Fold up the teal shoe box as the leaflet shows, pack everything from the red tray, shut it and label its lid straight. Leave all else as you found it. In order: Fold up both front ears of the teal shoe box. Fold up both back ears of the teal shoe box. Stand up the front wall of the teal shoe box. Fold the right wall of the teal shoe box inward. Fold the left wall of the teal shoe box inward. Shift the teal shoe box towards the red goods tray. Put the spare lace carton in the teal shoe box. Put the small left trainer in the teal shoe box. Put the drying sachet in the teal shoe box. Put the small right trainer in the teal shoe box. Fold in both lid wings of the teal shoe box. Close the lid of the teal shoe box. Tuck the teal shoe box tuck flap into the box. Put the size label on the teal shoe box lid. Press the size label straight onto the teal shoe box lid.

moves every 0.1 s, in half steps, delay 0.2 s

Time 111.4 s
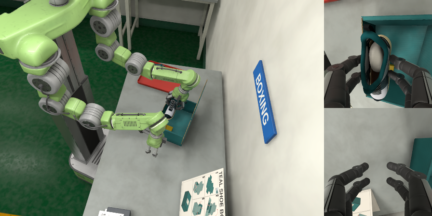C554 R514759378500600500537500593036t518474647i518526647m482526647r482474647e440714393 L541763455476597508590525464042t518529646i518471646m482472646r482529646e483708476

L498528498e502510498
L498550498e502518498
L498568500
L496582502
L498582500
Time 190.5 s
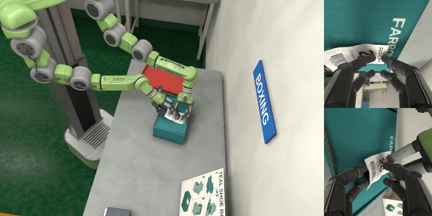C554 R534765442568570481568429481024t518477645i518517646m482517646r482478646e415713449 L552768435488582444596496473009t518513646i518488646m482487647r482513647e489705501

Rt500506498i500491497m500492497r500509497 Li500498502
Rt500502500i500498500m500498501r500502500
R496496500t500500501i500502502m500502502 Li500497502
Rt500499501i500504502m500503502r500498501
R496498500t500499501i500504502m500503502r500498501
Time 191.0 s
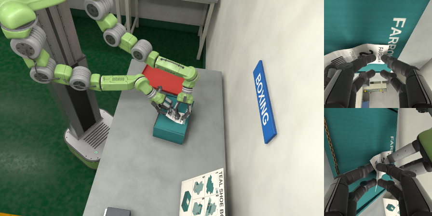C554 R534765443568571481568429480002t518487644i518505643m482506643r482490644e414713449 L552768435488582444596495473009t519513646i518488646m482487647r482513647e489705501

R496498500i500503502m500503502 Lt500503502
R496498500t500499501i500503502m500503502r500498501 Li500496502
R496498500t500495501i500511502m500511502r500492501
Rt500495501r500491501
R496498498r500491501
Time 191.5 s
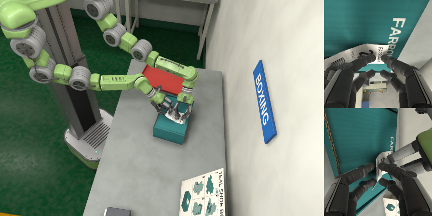C554 R533765443568571481568429481008t518486646i518509645m482509645r482487646e414713449 L552768435488582444596495473009t518513647i518488646m482487647r482513647e489705501

Rr500496500
R498498500r500501500
R498498500 Li500496502
hold
hold
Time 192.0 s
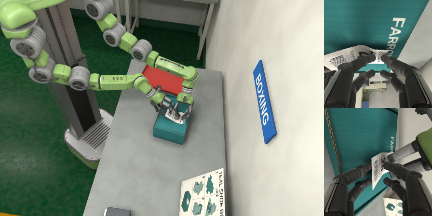C554 R533764443568571481568429480022t518481646i518519646m482519647r482479647e413714449 L552768435489582444596495473009t518513647i518488646m482487647r482513647e489705501

hold
Lt501504501
Li500495502
R502500496
R502502496
